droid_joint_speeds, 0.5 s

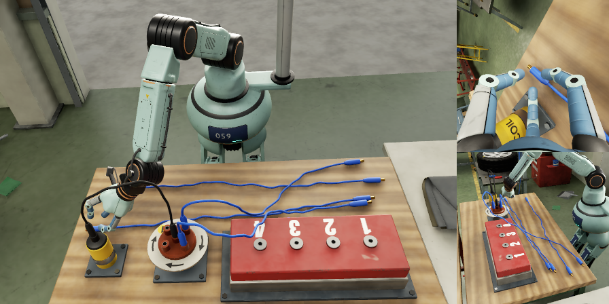R joints 20 43 94 -69 41 -55, 498 -356 52, 3 -69 -73, -3 72 -69, 33, tips 0 -24 147, 21 12 147, -21 12 147. Torso joints 285. Base. Camera 1177 102 960, -72 -7 -69, -3 100 -7

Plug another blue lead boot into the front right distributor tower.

[0.01, 0.04, -0.02, -0.01, 0.00, 0.01, 0.77, 0.000, 0.000, 0.000, 0.000, 0.000, 0.000, 0.000, 0.000, 0.000, 0.000, 0.000, 0.000, 0.000]
